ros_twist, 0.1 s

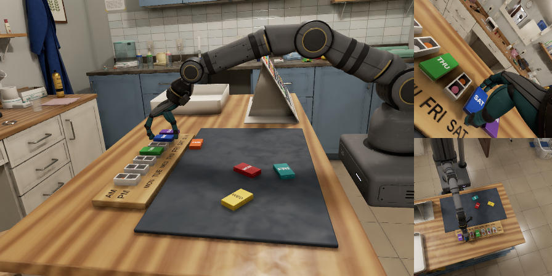R 703 10 40, 0 -2 -100, 100 -3 0, 63, tips 13 -1 104, 20 75 105, 5 74 105. Base. Camera 418 822 332, 17 -92 -34, -99 -16 -6

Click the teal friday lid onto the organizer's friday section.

twist: {linear: {x: 0.000, y: 0.000, z: 0.000}, angular: {x: 0.00, y: 0.00, z: 0.00}}
gripper: {position: 0.064}
thumb: {thumb_x: 0.000, thumb_y: 0.023, thumb_z: 0.000}
index: {index_x: 0.000, index_y: 0.000, index_z: 0.000}
middle: {middle_x: 0.000, middle_y: 0.000, middle_z: 0.000}
cmd_vel: {linear: {x: 0.000, y: 0.000}, angular: {z: 0.00}}
